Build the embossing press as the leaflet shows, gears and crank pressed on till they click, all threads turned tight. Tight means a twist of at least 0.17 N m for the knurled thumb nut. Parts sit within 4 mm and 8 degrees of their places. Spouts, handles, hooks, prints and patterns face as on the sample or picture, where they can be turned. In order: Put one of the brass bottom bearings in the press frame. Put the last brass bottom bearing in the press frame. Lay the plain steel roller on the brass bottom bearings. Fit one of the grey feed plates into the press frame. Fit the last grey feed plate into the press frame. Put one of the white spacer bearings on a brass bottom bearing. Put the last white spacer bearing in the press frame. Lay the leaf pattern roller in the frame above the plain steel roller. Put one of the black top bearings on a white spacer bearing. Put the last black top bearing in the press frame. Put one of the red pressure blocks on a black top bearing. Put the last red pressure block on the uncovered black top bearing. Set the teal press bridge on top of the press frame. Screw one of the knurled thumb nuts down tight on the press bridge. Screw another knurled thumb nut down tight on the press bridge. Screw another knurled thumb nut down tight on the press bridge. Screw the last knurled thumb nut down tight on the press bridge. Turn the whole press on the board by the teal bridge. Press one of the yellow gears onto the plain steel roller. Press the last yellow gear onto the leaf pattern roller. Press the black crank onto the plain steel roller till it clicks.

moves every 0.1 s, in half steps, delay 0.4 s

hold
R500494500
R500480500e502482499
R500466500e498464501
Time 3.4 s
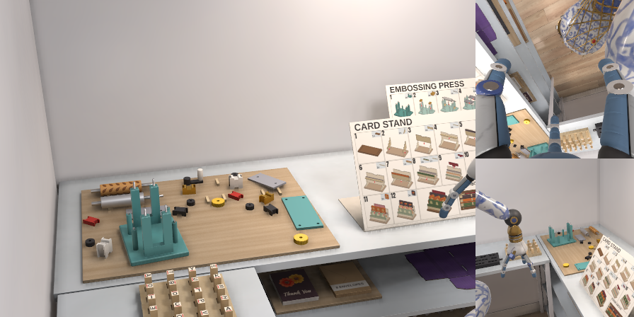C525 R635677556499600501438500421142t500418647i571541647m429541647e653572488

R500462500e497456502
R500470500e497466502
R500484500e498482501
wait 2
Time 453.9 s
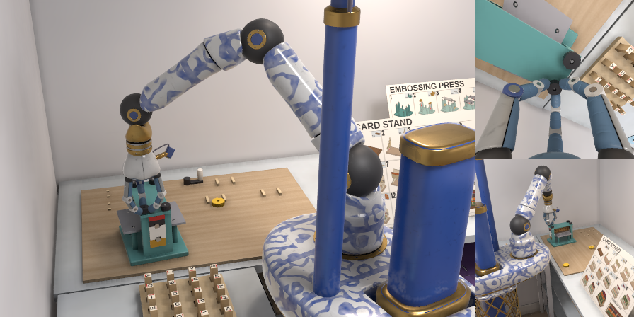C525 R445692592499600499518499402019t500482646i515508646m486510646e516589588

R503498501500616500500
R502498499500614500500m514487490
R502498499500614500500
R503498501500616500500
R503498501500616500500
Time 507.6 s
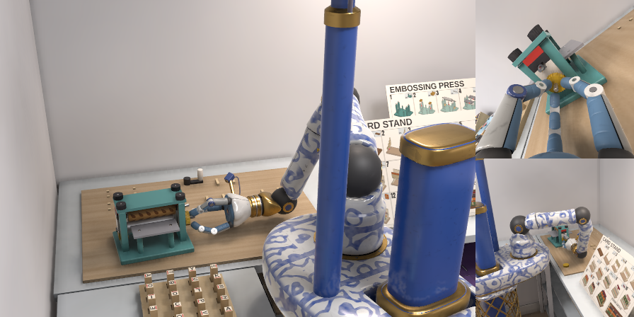C525 R474715620405501469491594533018t500486647i516509648m484510648e568641637

R491500497
R489502495
R487504495m502499500
R485504493t500500501i499501500
R483506493i499502501m502501501
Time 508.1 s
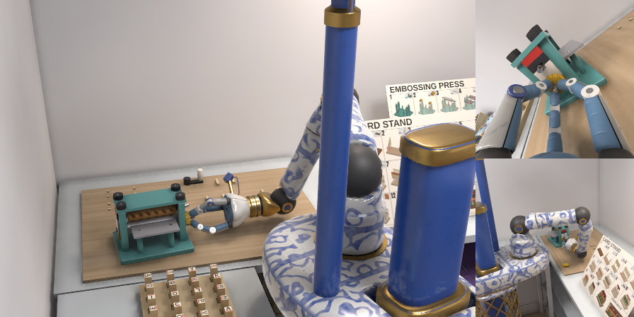C525 R473715620405501469491594533012t500487646i512507647m488507647e568641637

R480506492i499504501m502502501
R477508492t500502501i499504502m502503501
R476508490t500503500i500505501m501505500
R473510489
R470510489t500503499i502500500m497501500
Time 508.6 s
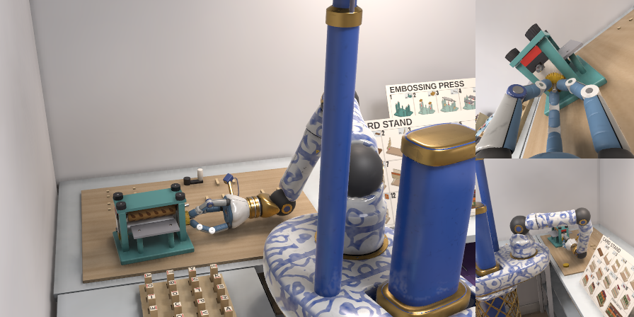C525 R473716620405500469490594532011t500485647i511506646m489505647e567642637

R469510487t500504498i504499500m496498500
R466508487t500507497i506497500m496496500
Rt500508497i507497501m495496501
R465506485t500505499i508498502m494496502
Ri506499502m495495502
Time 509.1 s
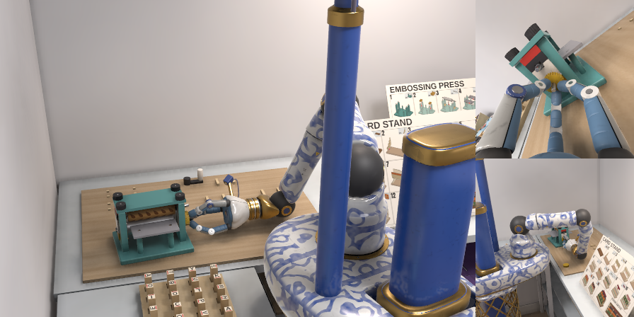C525 R473716620405499469488594532012t500484647i510508646m490509646e567644637

hold
Ri498503501m500502501
Ri494504501m500506502
R466506487t500503499i493504500m500508502
R472504488i493504500m499508502
R482500491t500503500i495505501m499509503
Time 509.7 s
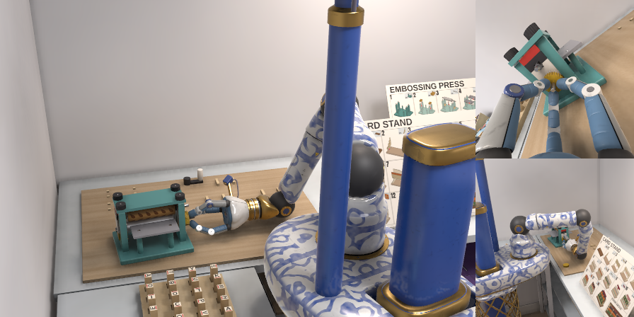C525 R472717620405499469489594532013t500483646i514504646m488504646e567644637

R491496494i497505501
R501492497
R503494498i506499501m499501501
R504498499t500501500i508497501m498498501
Ri507496500m498495500
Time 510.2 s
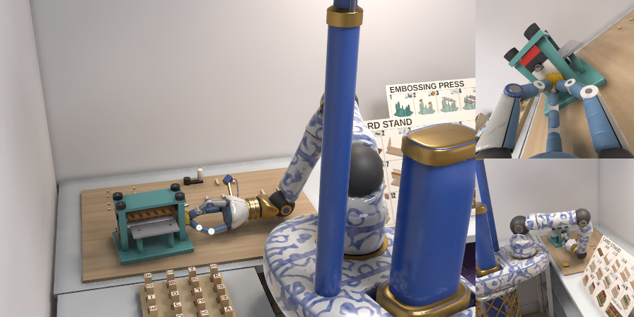C525 R472716620405500469489594532011t500484646i510506646m489505646e567643637

Ri502498500m500498500
Ri498500499m501500499
hold
Rt500495499i503504499m497503499
Ri503503500
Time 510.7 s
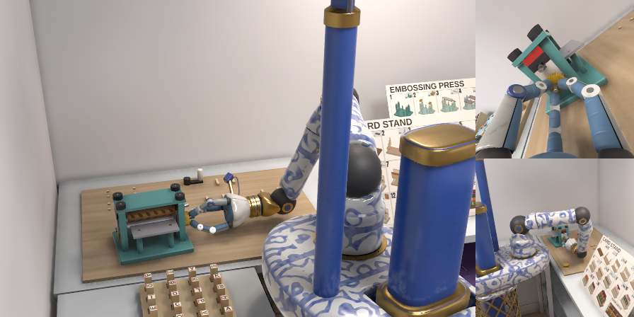C525 R473715619405501469490594532013t500487646i514506647m487507648e568641637

Ri503503500
Rt500493500i503502499m497502499
Rt500492500i503502499m496502499
Rt500492501i504502500
Rt500491501i505503500m495503500
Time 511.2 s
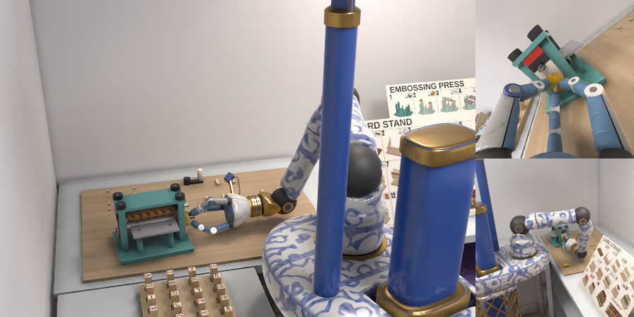C525 R474715620405501469491594533018t500483645i516509646m486508646e568641637

Rt500493501i506503501m494503501
Ri506503501m494504501
Ri506504501m494504501
Rt500499500m495503501
hold
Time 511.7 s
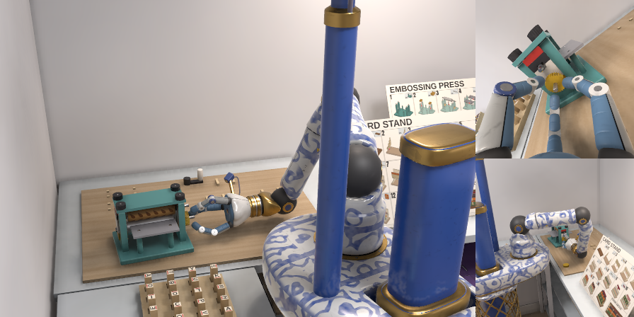C525 R474715620405501469491594533034t500472646i520512646m481511645e568641637

hold
R491500497499500503500
R479500495
R482500495
R491500497
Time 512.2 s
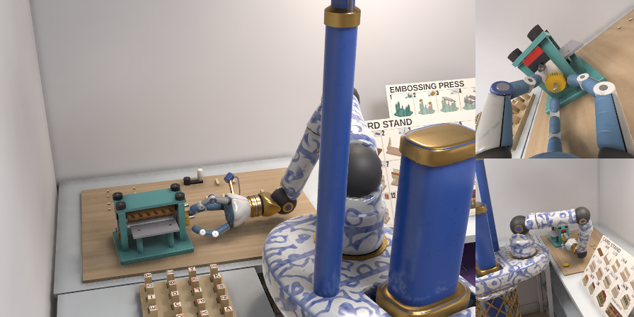C525 R474715620405501469491594533047t500468646i527516647m473515647e568641637

hold
hold
hold
Rt500513500i492495500m509495500
hold
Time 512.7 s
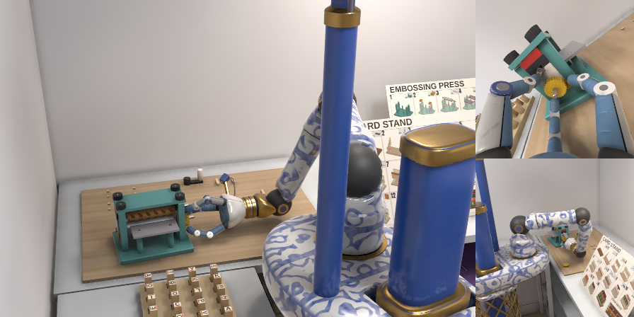C525 R470715619405500469489594532047t500468646i527516647m473515647e566642637

Ri491495500m509495500
Rt500506500i494496500m508495499
Rt500509499i490494499m511493498
Rt500512497i490493498m511493497
Rt500515494i489493497
Rt500517492m511493496
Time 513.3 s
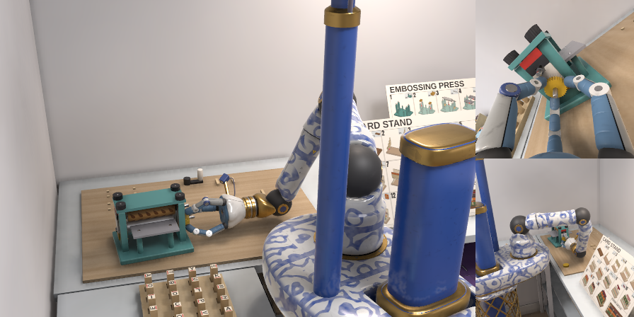C525 R470715619405500469489594532033t500477647i522513647m478513648e566642637

Rt500518490
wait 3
R500502500
R504502502
R507502503
R509502503
hold
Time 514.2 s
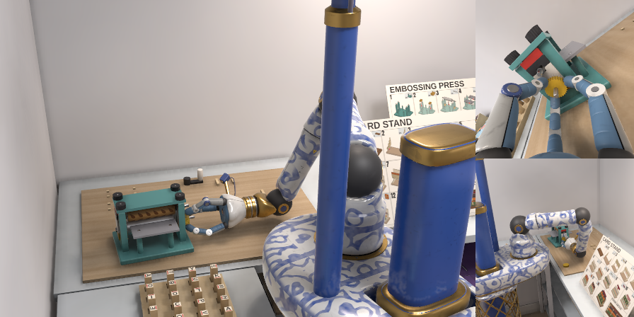C525 R470715619405500469490594532031t500479647i521513649m479513649e566642637

hold
hold
hold
R504500502
hold
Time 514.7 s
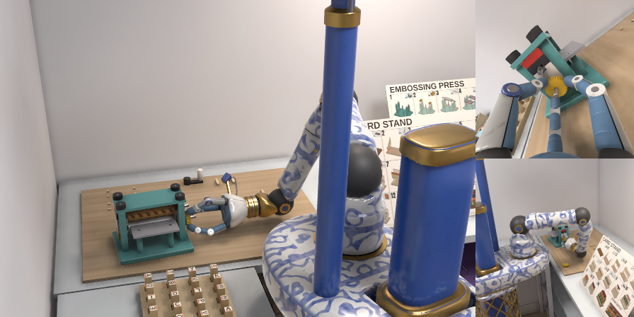C525 R471715619405500469490594532031t500479647i521513649m479513649e567642637

hold
R506502501
R507502503
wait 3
R500502500
R496502498499500498500
R496500498
hold
R497502499
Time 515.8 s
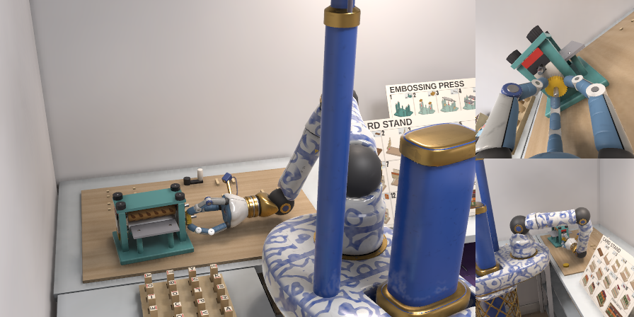C525 R472715619405500469490594532031t500479647i521513650m479513649e567642637

hold
Rt500488500i504503500m493504500
Rt500489498i507504500m490506500
Rt500492496i510506500
Rt500490499i506504500m494503500
Rt500496502i501500499m500499499
Rt500498503i498498498m502498498
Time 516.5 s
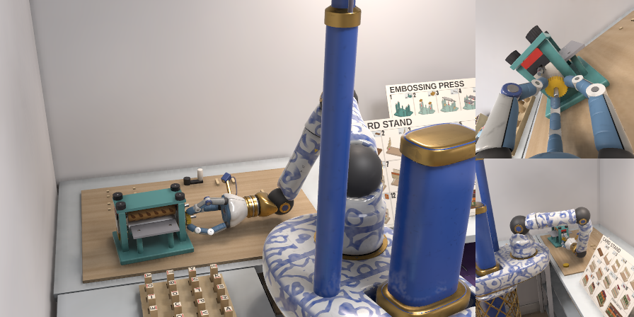C525 R471715619405501469490594532032t500478647i522513649m479514649e567641637

Rt500502502i498498498m502498498
Rt500502500i499499498
hold
hold
hold
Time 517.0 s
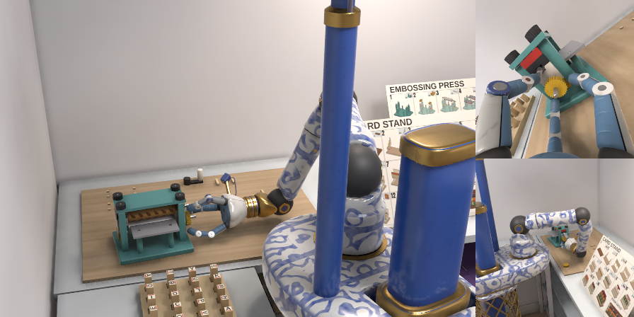C525 R471715619405501469490594532051t500466646i528517649m471517648e567642637

R512500504
R523500508
R532498512
R538498513
R534500511
R525500507
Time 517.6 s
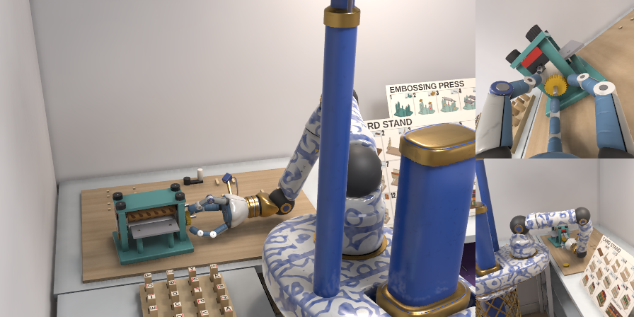C525 R473715620405501469490594532048t500468646i527516647m472516647e567641637

R512500504
R506500501
hold
hold
hold
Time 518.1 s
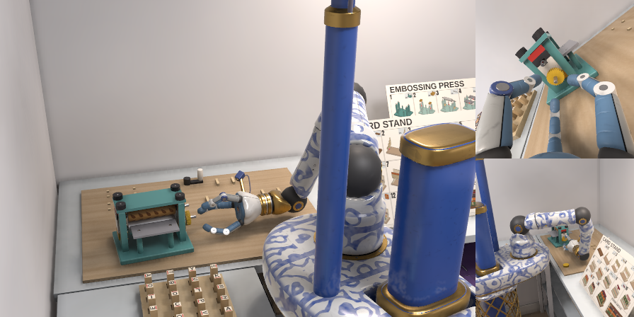C525 R481715622405501469490594532048t500468646i527516647m472516647e572640637

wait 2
R511488505i501500500
R525478507502502496500
R544480501506504481500
R558486492509506464500
R569490487513508452500
R575494485515510444500
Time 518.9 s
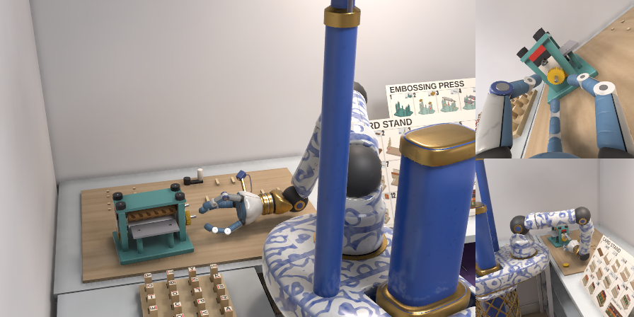C525 R482714623405501469490594532048t500468646i527516647m472516647e573639636

R577496485514510439500
R577496485514510439500
R575496489513510438500
R573496496512508436500
R571498497510508437500
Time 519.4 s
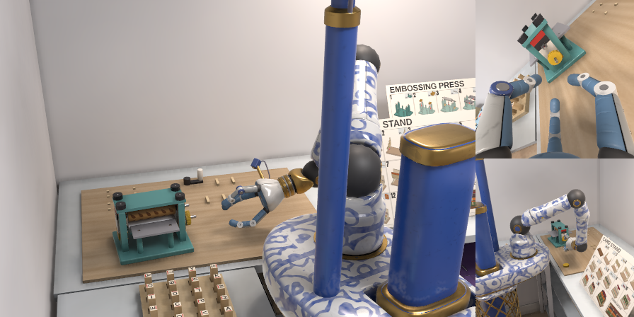C525 R499712621410536478525588540049t500468646i528516647m472516647e577611627

R573498496507510437500
R574498488504510436500
R572500477506510438500
R566500476506510442500
R555502481504508449500
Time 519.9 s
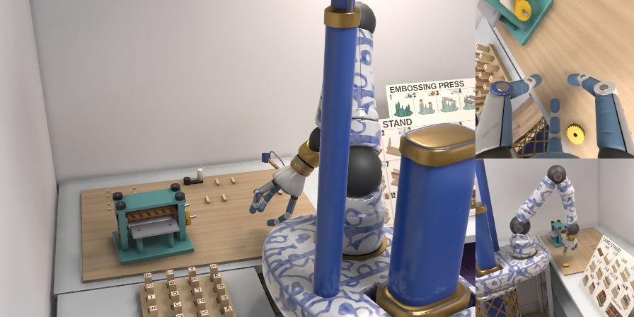C525 R521712619443582492572554544049t500468646i528516647m472516647e567582605

R535512491502506464500
R515522497502502482500
R507520500
R504510499499500496500
hold
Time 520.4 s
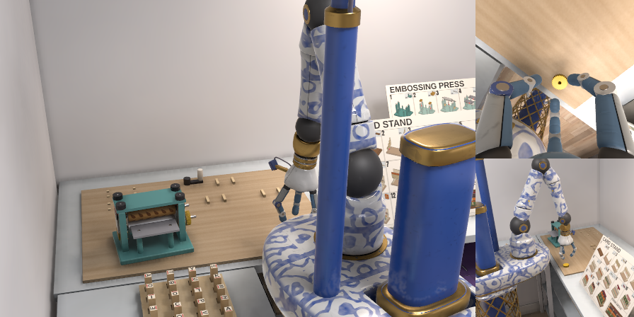C525 R541712614491600500592508537049t500468646i528516647m472516647e548573587

hold
hold
hold
hold
hold
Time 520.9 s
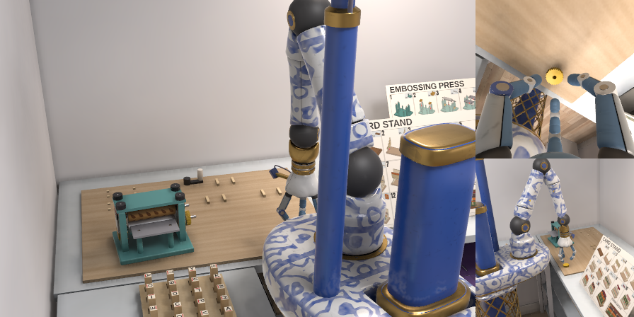C525 R543716614500600500593500536049t500468646i528516647m472516647e542576588

R500512500
R500524500
R499534498501498502500
R502538496
R502532496
R500524500
R500514500
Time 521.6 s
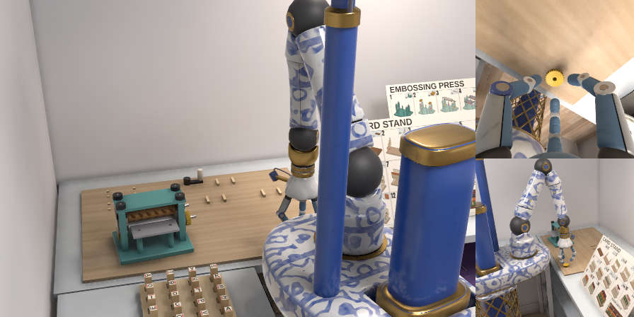C525 R544719614501600500593499536049t500468646i528516647m472516647e542577592

R500506500
hold
hold
hold
hold
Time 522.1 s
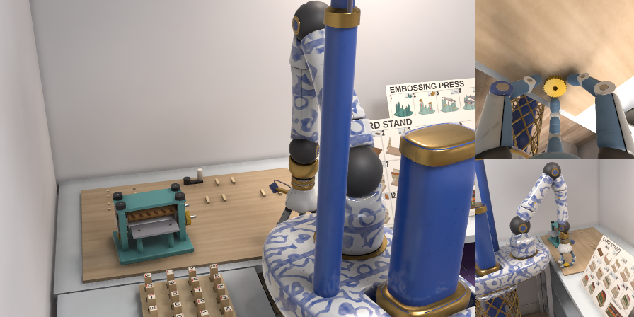C525 R544726614500600501593500537049t500468646i528516647m472516647e546583602

hold
Rt500505500i495498500m505497499
hold
Rt500505500i495498500m505497500
Rt500505500i495497500m504497500
Rt500505500i495497500m504497500
Rt500505500i495497500m505497500
Rt500505498i492495497m508496497
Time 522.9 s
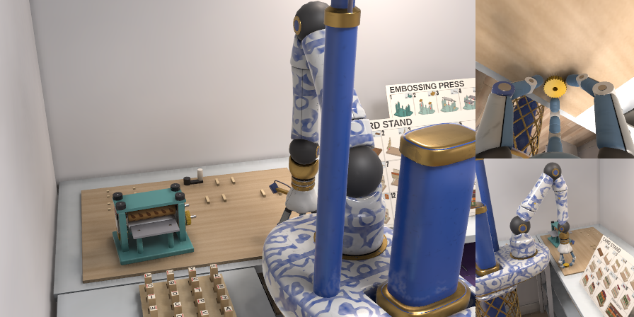C525 R544727613500600501593500537042t500471646i525515647m475515647e547583603

Rt500517492i478487487m522487487
Rt500527484i466480475m534481475
Rt500530483i464479472m536480472
R498492501t500529483
R496478501499500503500
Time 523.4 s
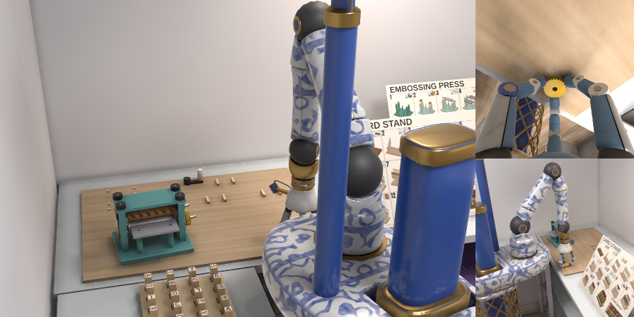C525 R544727613500600501593500537033t500476647i521513647m479512647e547583603

R481472501495502513500
R457476505487502531500i466478473
R440480512482502544500
R426480517480502552500
R419478517479502558500
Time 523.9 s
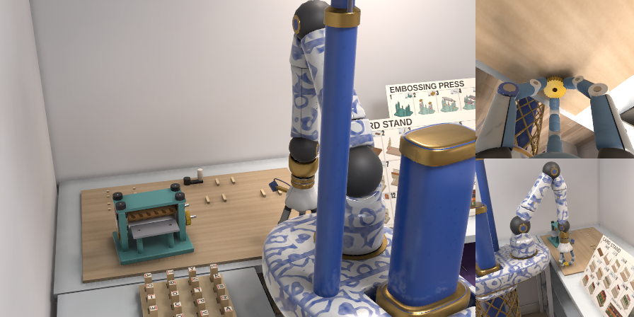C525 R543724614499600501593501537030t500478645i519512646m480511646e546581600

R417478516479502561500e586550555
R417478516477502562500
R417478516477502562500
R417480516480502562500
R417480516480504562500
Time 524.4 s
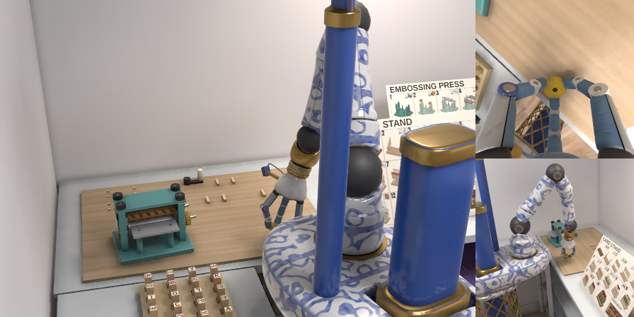C525 R525718616461591485585542532029t500478645i519512646m480511646e567584607

R415480515479504561500
R415482515479504561500
R419484512479504558500
R426486510483504553500
R439490506487504538500m537481473
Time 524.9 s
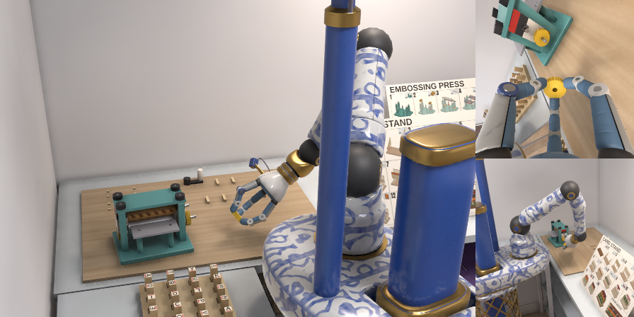C525 R501712619420552471549585517029t500478645i519512646m480511646e583605623

R456496499492502520500
R471500493498502508500
R485500496
hold
hold
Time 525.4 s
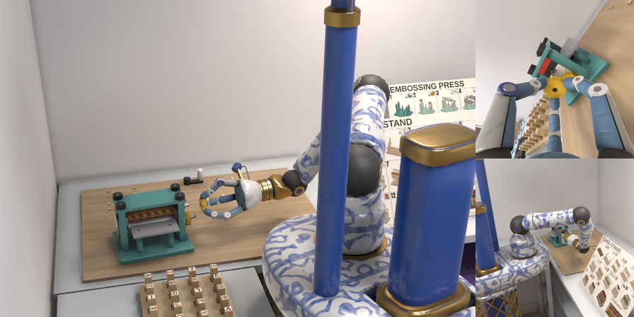C525 R480706622405505468505600501029t500478645i519512646m480511646e585637634

hold
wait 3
R491498497498500501500
R484496494
R482498495
R484500494
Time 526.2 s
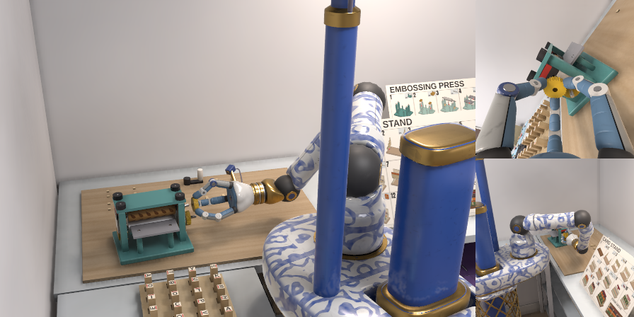C525 R476706621405501469501600500029t500478645i520512646m480512646e584640635

R487500495
R487500495
hold
hold
R499500498
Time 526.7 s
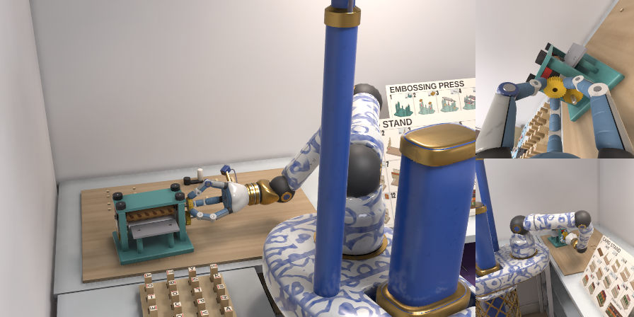C525 R472706620405500469500600500029t500478645i520512646m480512646e582641635

R506498501
R504498502
R502498503
R497500502
R492500498
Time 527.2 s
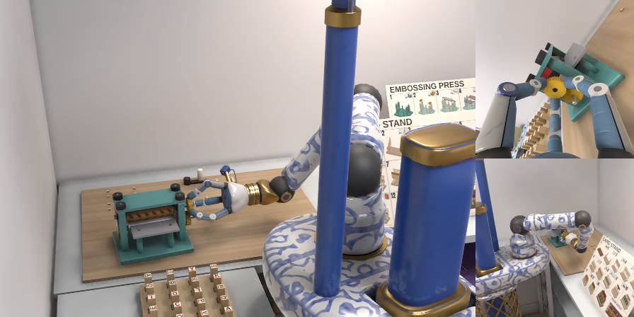C525 R472706620405500469500600500029t500478645i520512646m480512646e582642635

R491500497
R489498495
R489498495
hold
hold
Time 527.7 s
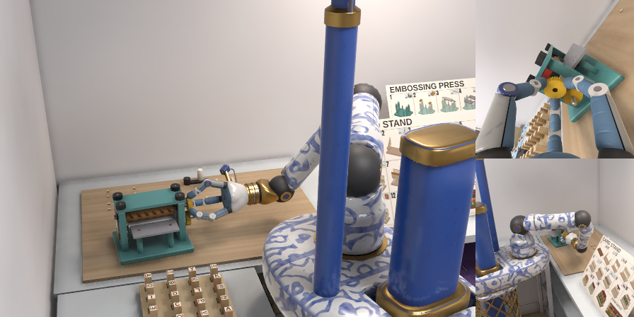C525 R472706620405500469500600500029t500478645i520512646m480512646e582641635

R499500498
R506500501
R506500498
R505502497
R498502497
R492500496t500527485i466477473
